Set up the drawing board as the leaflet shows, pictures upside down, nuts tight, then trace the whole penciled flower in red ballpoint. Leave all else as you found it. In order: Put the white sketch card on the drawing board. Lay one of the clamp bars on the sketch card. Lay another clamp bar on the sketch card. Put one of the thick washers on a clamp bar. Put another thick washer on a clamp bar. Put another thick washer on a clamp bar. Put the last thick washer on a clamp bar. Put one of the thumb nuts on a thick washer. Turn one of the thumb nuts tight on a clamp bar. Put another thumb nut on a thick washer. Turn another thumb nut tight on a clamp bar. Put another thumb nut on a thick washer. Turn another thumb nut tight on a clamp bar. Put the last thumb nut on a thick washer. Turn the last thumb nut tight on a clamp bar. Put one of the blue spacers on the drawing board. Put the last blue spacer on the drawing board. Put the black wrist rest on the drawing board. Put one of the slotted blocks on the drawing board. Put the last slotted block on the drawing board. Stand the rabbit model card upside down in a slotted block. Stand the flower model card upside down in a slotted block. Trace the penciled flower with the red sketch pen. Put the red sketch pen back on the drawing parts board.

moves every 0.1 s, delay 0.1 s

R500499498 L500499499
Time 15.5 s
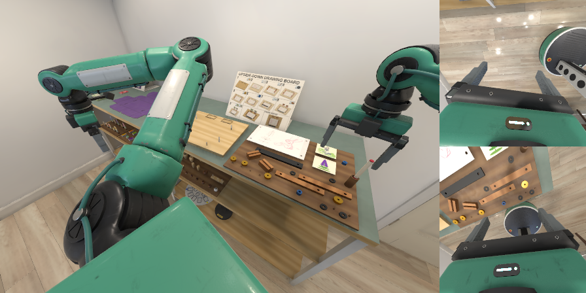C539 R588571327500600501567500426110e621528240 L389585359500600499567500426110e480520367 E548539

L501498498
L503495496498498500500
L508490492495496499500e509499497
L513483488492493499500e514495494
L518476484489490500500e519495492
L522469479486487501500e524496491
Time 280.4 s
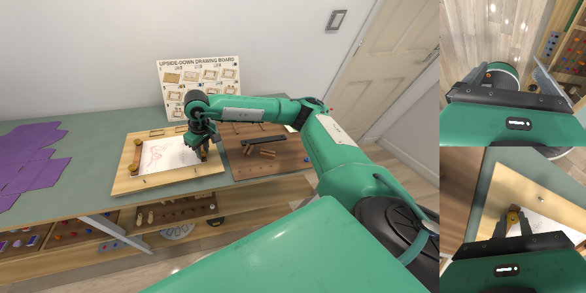C546 R482612347500600501427501432027e573572357 L346615206500600500480500598110e390568124 E477546

R501499500500559500500
R501499500501559500500
R501499500501559500500
R501499500501559501500
R501499500500555501500
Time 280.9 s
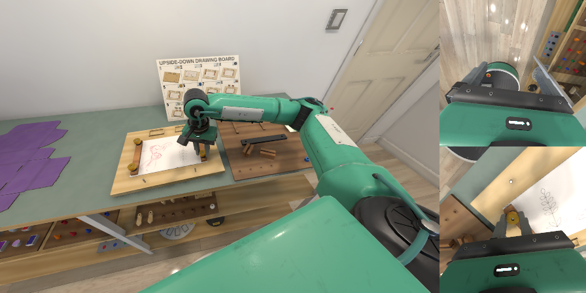C546 R482611347501600501406500533027e573573357 L346615206501600500480500598110e390568124 E477546

R501499500500547500500
R501499500500532500500
R501499500500515500500
hold
hold
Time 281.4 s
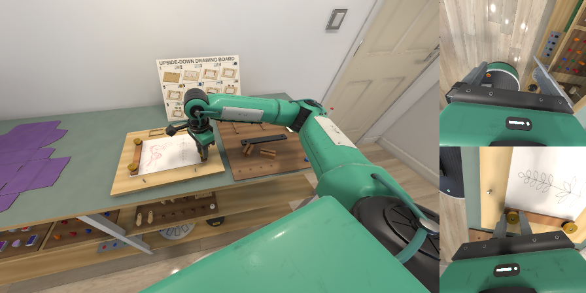C546 R482611347500600501440500580027e572574357 L346615206500600500480500598110e390568124 E477546

R501499500500500500510
R501499500500500500508
hold
hold
R501500499500497500500
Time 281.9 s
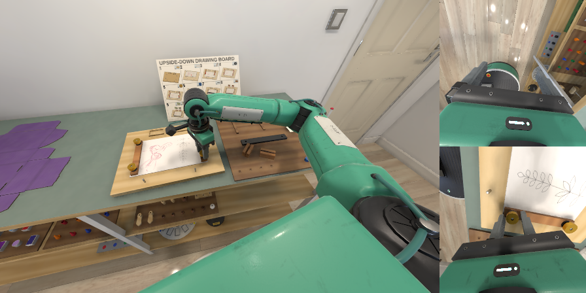C546 R482611347500600500441500580035e572574357 L346615206500600500480500598110e390568124 E477546

R501500499500484500500
R501499500500469500500
R501499500500455500500
R501499499500446500500
R502500499500442500500e501495500
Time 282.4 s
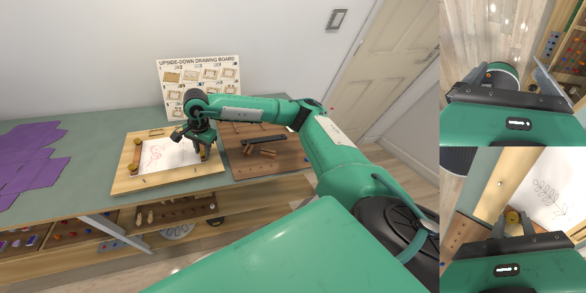C546 R482611347501600501409500541035e572574357 L346615206500600500480500598110e390568124 E477546

R502499500500441500500
R501499500500441500500
R501500500500441500500
R501499500500440500500
R501499500500441500500
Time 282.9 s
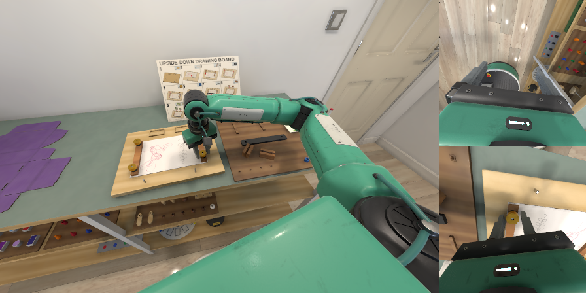C546 R482612347501600501422501438035e573572357 L346615206500600500480500598110e390568123 E477546

R501499499500441500500
R501499499500441500500e501496500
R501499499499441500500
R501500500499441500500
R501500500500441500500
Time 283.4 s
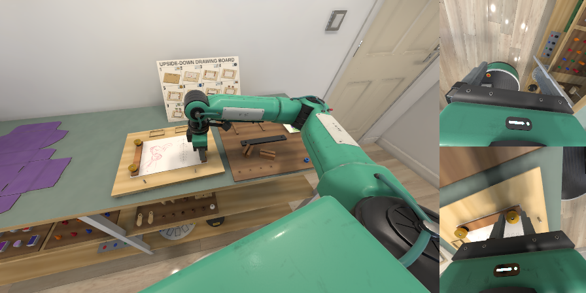C546 R482612347500600501518501402035e573571357 L346616206500600500480500598110e390568124 E477546

R501499500500441500500
R501499499500441500500
R501499499500441500500
R502499499500441500500e501496500
R502499500500440500500
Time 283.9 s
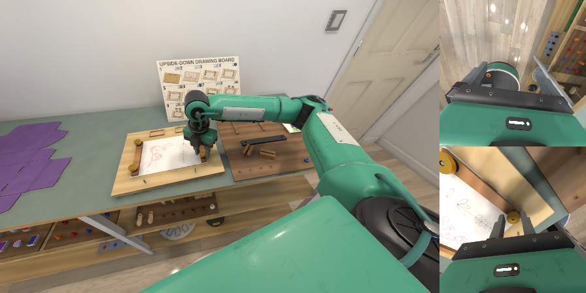C546 R482612347499600501596501471035e573571357 L346616206500600500480500598110e390568123 E477546

R501499500500440500500
R501500500500441499500
R501499499500441499500
R501499499500442500500
R501499499500449500500
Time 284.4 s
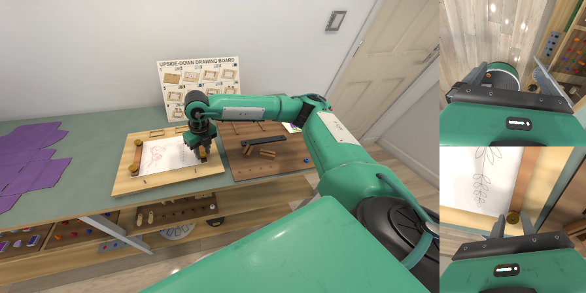C546 R482612347500600501570500571035e574570357 L346616206501600500480500598110e391568123 E477546

R501500500500459500465
R501500500500477500500
R501500500500492500500
hold
R501500500500503500500
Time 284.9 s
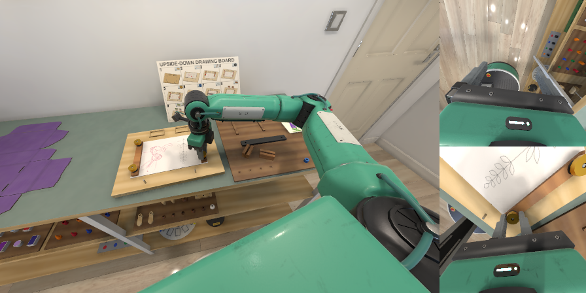C546 R482612347500600501528500596027e574569357 L346616206500600500480500598110e390568124 E477546

R501500500500516500500
R501500500500531500500e501498501
R501500500500545500500 Le498503502
R501500500500555501500
R501500500501559501500
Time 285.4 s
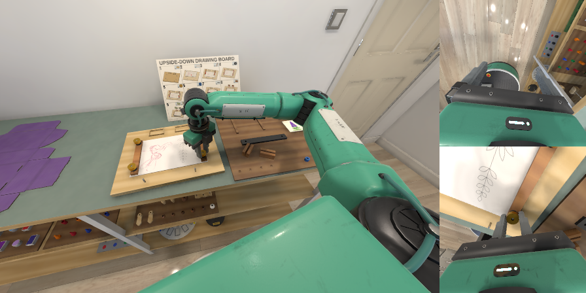C546 R482612347500600500572500570027e574568358 L346615206501600500480500598110e390569124 E477546

R501500500501559500500
R501500499500559500500
R501500499500559501500
R501500500500559501500
R501500500500559501500
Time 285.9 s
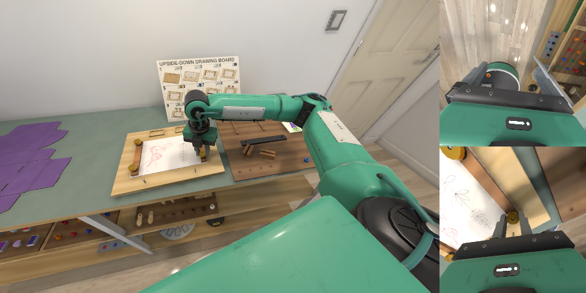C546 R482612347500600501598500479027e574569357 L346616206500600500480500598110e390568124 E477546

R501500500500560501500
R500500500501560501500
R500500500501559500500
R500500500501559500500
R501500500501559501500
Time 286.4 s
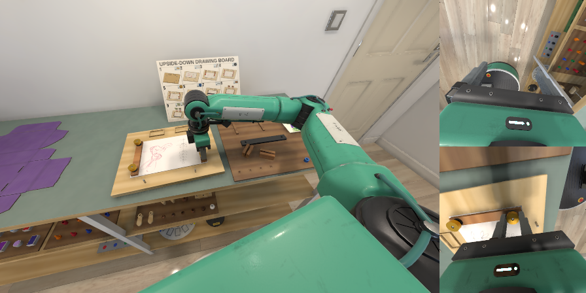C546 R482612347500600501516501401027e573571357 L346616206500600500480500598110e390568124 E477546

R501500500501559501500
R501500500501560501500
R501500500500559500500e498501500
R501500500500559500500
R501500500501559500500
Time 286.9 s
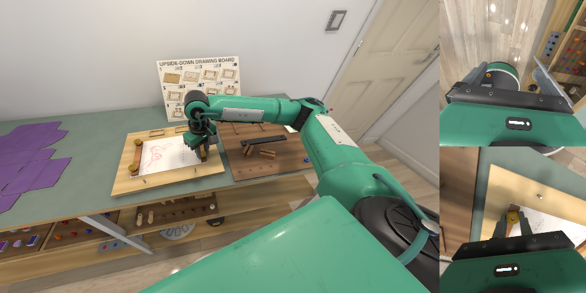C546 R482612347500600501420501440027e573573357 L346616206500600500480500598110e390569124 E477546

R501500500501559500500
R501500500501560500500
R501500500500560501500
R501500500500557501500e500501500
R501500500500551500500
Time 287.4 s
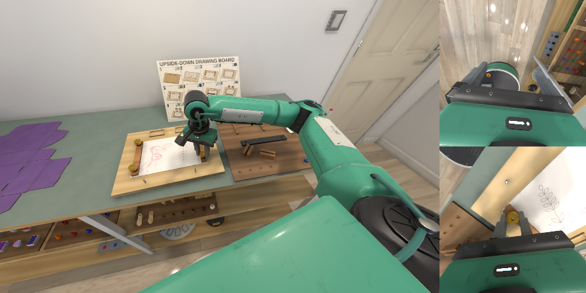C546 R482612347500600501410500543027e573575357 L346616206500600500480500598110e390568124 E477546

R501500500500541500500
R501500500500523500500
R501500500500508500500
hold
hold
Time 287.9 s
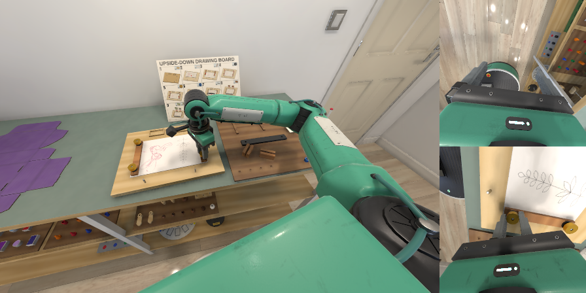C546 R482612347500600500441500580027e572575357 L346615206500600500480500598110e390568124 E477546

R501500500500500500510
R501500500500500500508
hold
hold
R501499499501497500500
R501499499501484500500
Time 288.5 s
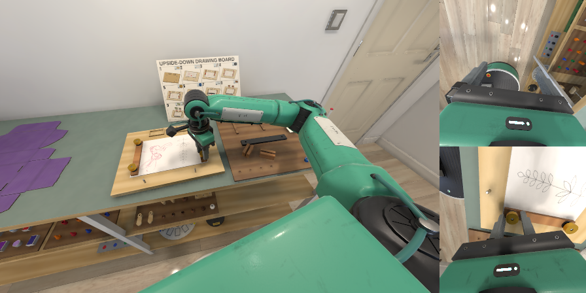C546 R482612347500600500441500580035e572575357 L346615206500600500480500598110e390568124 E477546

R501499499500469500500
R501499500499455500500
R501499500500446500500
R501499500500442500500
R501500499500441500500
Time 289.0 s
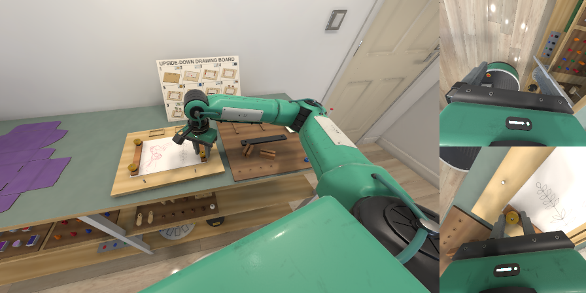C546 R482612347501600501409500541035e572574357 L346615206500600500480500598110e390568124 E477546

R502500499500440500500
R502499500500440500500
R501499500500441500500e501493501
R501499500500441500500
R501499499500441500500
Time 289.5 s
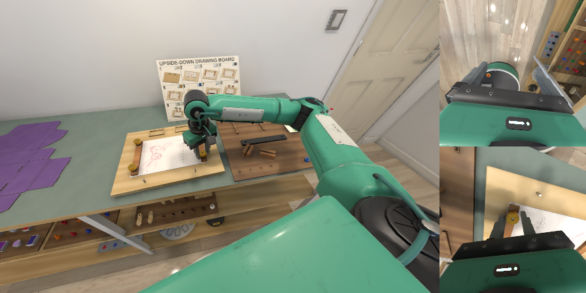C546 R482612347500600501429501430035e573572357 L346615206500600500480500598110e390568124 E477546

R501499499500441500500
R501499500500441500500
R501499500500441500500
R501499500500441500500
R501499499500441500500
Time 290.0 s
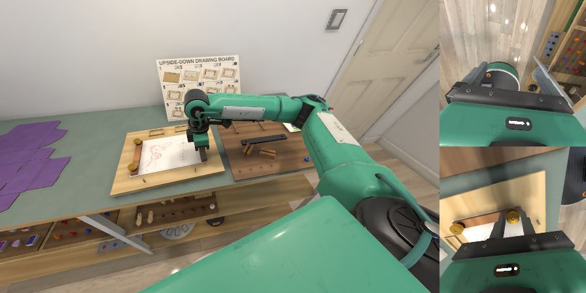C546 R482611347500600502519502402035e573570357 L346615206500600500480500598110e390568124 E477546

R501500499500440500500
R501500500500440499500e499496500
R501499500500441499500
R501499499500441500500
R502500499499441500500
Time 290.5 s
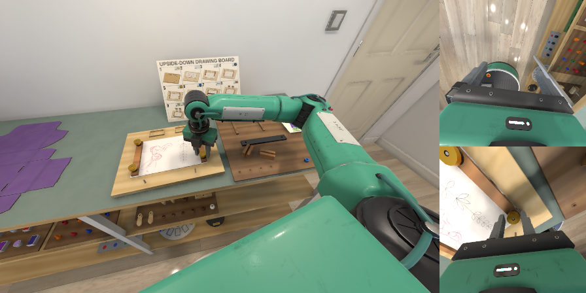C546 R482612347500600501598501482035e573570357 L346616206500600500480500598110e390568124 E477546

R502499500500441500500
R501499500500441500500
R501500499500442499500
R501500499500449499500
R501499500500460500465
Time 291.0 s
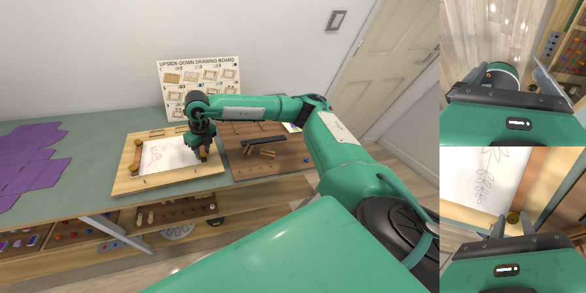C546 R482612347499600500570500572035e574569357 L346616206500600500480500598110e390568124 E477546

R501499500500477500500
R501499500500492500500
hold
R501499500500503501500
R501499500500516501500e500498500
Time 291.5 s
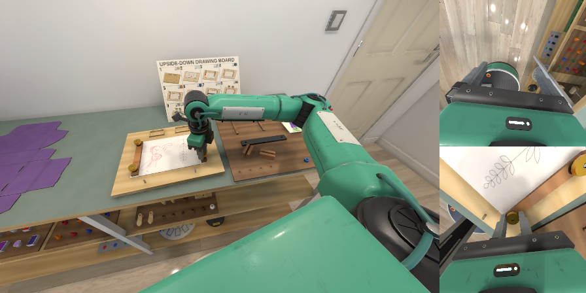C546 R482613347500600500528500596027e573569357 L346616206500600500480500598110e390568124 E477546

R501499500500531500500
R501499500500545500500
R501499500501555501500
R501499500501558501500
R501499499500559500500
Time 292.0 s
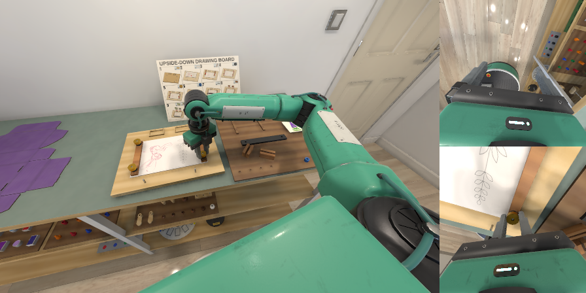C546 R482612347500600500579500561027e574569357 L346615206500600500480500598110e390568124 E477546

R501499499500559500500e499500500
R501499499500559501500
R501499499500559501500
R501499500500559501500
R501499500501559501500
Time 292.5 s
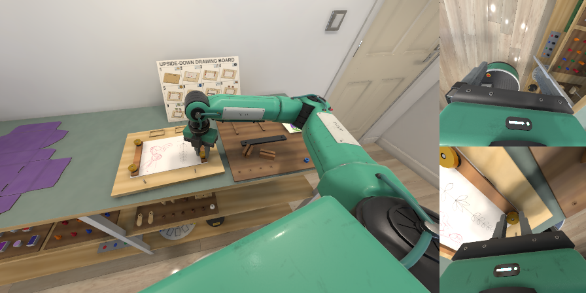C546 R482613347500600501591501459027e574570357 L346616206500600500480500598110e390568123 E477546

R500499500501560501500
R500499500501560501500e498501500
R500499500501559501500
R500499500501559501500
R500498500501559501500
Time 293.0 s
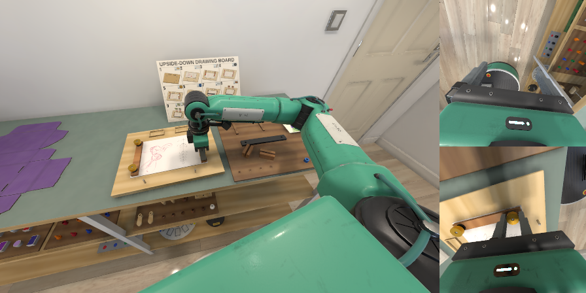C546 R482613347500600501516501401027e573572357 L346616206500600500480500598110e390568124 E477546

R501498500501559501500e498501500
R501498500501560500500
R501498500501560500500
R501498500501559500500
R501498500501559500500
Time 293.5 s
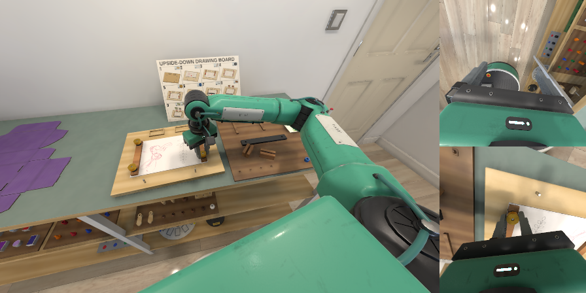C546 R482612347500600501414500449027e573573357 L346615206501600500480500598110e390568124 E477546

R501498500501557500500e498501500
R501499499500488500500
hold
hold
hold
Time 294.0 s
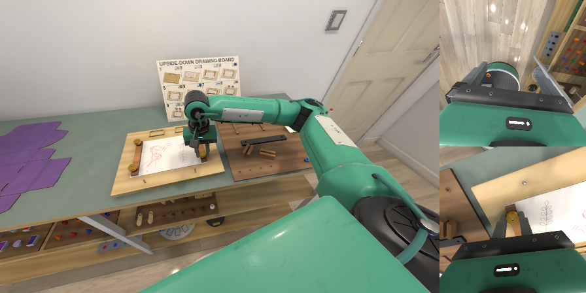C546 R482612347500600501402500482028e573573357 L346616206500600500480500598110e390568124 E477546

hold
R501500500500500500512
hold
hold
hold
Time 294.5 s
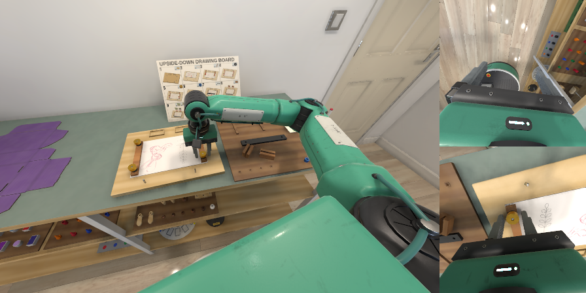C546 R482612347500600501402500479039e573573357 L346616206500600500480500598110e390568124 E477546

R502497499
R501488499
R504480501500500500495e503483502
R515475508
R528475516e528477495
R540483522e541478491 Le499499501
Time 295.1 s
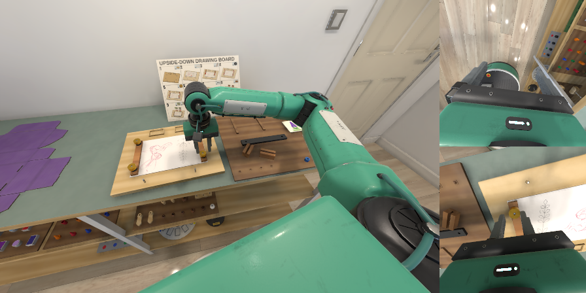C546 R483606348500600501402500479034e575567357 L346615206501600500480500598110e391569124 E477546

R546494526e547486486
R548501527e546499483 Le499503500
R548500528
R548503527
R548501528
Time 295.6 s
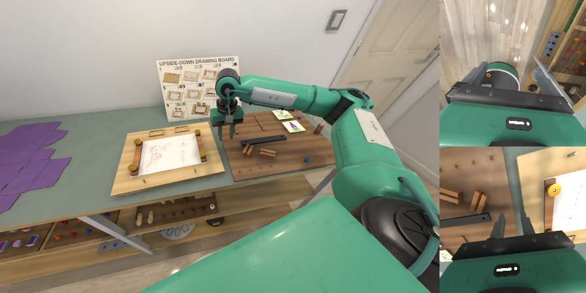C546 R508602362500600501402500479034e598562350 L346615206501600500480500598110e390568123 E477546

R548502527
R548502527
R548502527500500500500
R548502528
R548502528e522495482
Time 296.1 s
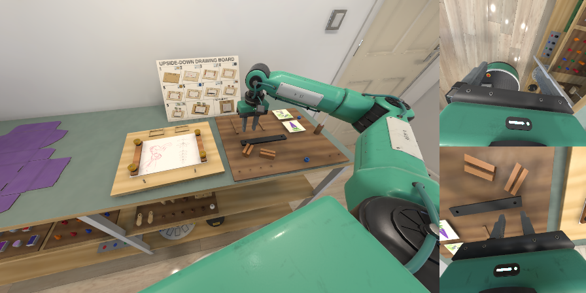C546 R533603377500600500402500479034e616563339 L346615206500600500480500598110e390568124 E477546

R547501527e519497483
R548501527e515498486
R548502527
R547502527
R547502527
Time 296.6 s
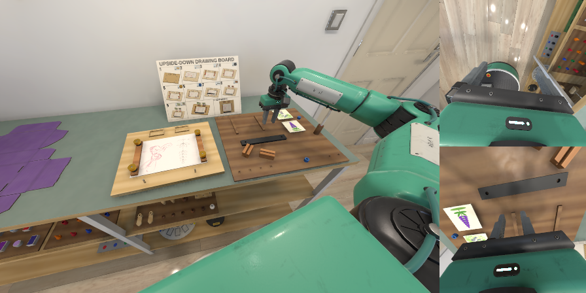C546 R558604392500600500402500478034e626562330 L346615206500600500480500598110e390568124 E477546

R547501527
R548501528
R548501528
R547502527
R545502526
